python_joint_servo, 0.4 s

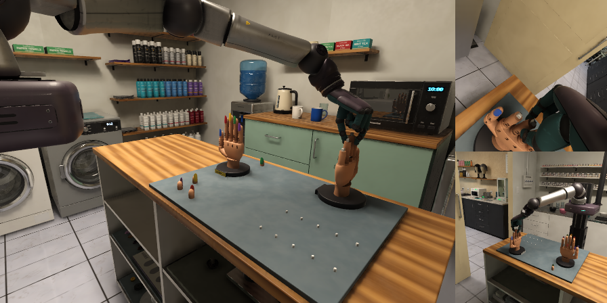R joints -13 83 -62 48 31 51 61, 739 -197 182, 0 -3 -100, 27 -96 3, 4, tips 16 33 124, 16 58 126, 6 45 63, -11 43 56, -22 42 51. Torso joints 880. Base. Camera 92 -463 333, 61 74 -29, 77 -64 0
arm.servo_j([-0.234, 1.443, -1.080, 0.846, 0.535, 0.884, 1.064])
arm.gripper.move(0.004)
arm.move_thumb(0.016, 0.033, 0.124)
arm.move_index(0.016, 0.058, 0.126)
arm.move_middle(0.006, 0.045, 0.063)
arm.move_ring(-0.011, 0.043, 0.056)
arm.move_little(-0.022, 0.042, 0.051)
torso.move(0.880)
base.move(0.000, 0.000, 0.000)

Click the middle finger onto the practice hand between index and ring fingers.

arm.servo_j([-0.232, 1.448, -1.079, 0.842, 0.536, 0.882, 1.068])
arm.gripper.move(0.000)
arm.move_thumb(0.020, 0.064, 0.110)
arm.move_index(0.022, 0.028, 0.111)
